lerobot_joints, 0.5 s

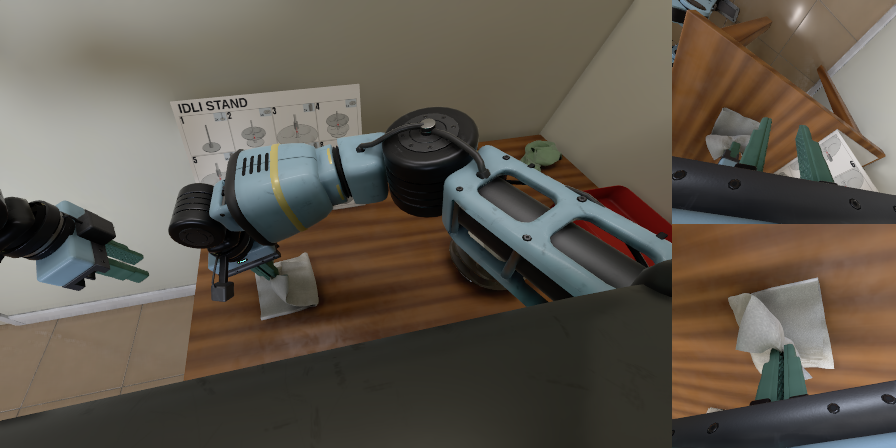R joints 106 -10 -107 75 89 -90 83, 417 69 72, 0 -28 -96, -6 96 -28, 3. L joints 108 69 -91 124 90 -73 -12, 419 271 173, 11 -24 -97, 91 41 1, 29. Torso joints 456. Base. Camera 155 -14 563, 58 -12 -80, -20 -98 0
{"right_j1.pos": 105.8, "right_j2.pos": -10.1, "right_j3.pos": -106.6, "right_j4.pos": 75.3, "right_j5.pos": 88.6, "right_j6.pos": -89.6, "right_j7.pos": 82.8, "right_grip.pos": 3, "left_j1.pos": 108.2, "left_j2.pos": 69.3, "left_j3.pos": -91.2, "left_j4.pos": 123.8, "left_j5.pos": 90.1, "left_j6.pos": -72.8, "left_j7.pos": -11.6, "left_grip.pos": 27, "t1.pos": 456.2, "forward.pos": 0.0, "left.pos": 0.0, "turn_left.pos": 0.0}

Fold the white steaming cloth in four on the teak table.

{"right_j1.pos": 100.7, "right_j2.pos": -16.9, "right_j3.pos": -109.5, "right_j4.pos": 64.3, "right_j5.pos": 86.2, "right_j6.pos": -89.2, "right_j7.pos": 79.7, "right_grip.pos": 5, "left_j1.pos": 108.2, "left_j2.pos": 69.3, "left_j3.pos": -91.2, "left_j4.pos": 123.8, "left_j5.pos": 90.1, "left_j6.pos": -72.8, "left_j7.pos": -11.6, "left_grip.pos": 27, "t1.pos": 456.2, "forward.pos": 0.0, "left.pos": 0.0, "turn_left.pos": 0.0}
